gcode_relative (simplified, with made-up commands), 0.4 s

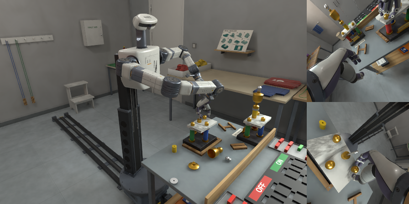R 515 28 173, 19 17 -97, -97 -10 -21, 33, tips 15 23 125, 24 71 125, 7 71 125, -10 40 66, -21 38 59. L 402 300 202, 0 0 -100, -97 26 0, 35, tips 15 -22 124, 24 -72 125, 6 -72 126, -10 -40 66, -21 -39 60. Base. Camera 870 -1145 775, -50 78 -38, 85 53 -3

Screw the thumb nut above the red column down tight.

T1 G91 G1 X0.6 Y0.2 Z-1.4 A0.0 B0.0 C19.8 S16.3
T1 M100 (thumb) 0.0 4.9 0.0
T1 M100 (index) 0.0 -6.4 0.1
T1 M100 (middle) 0.0 -6.6 0.1
T2 G91 G1 X0.0 Y0.0 Z0.0 A0.0 B0.0 C0.0 S35.1
